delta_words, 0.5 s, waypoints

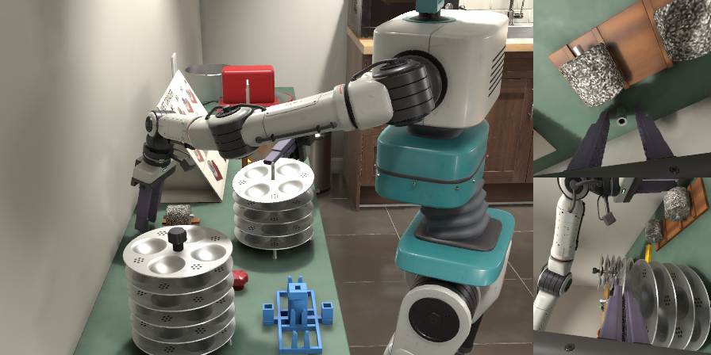R 1 530 1390, -47 20 -86, 10 98 17, 2. L -301 672 1383, -25 97 9, -33 0 -94, 42. Base. Camera 1495, -1 38 93, 100 2 0

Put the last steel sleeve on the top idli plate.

R down 2 tipaway 0 open 26 L right 0 tipaway 0 close 42 B500500500
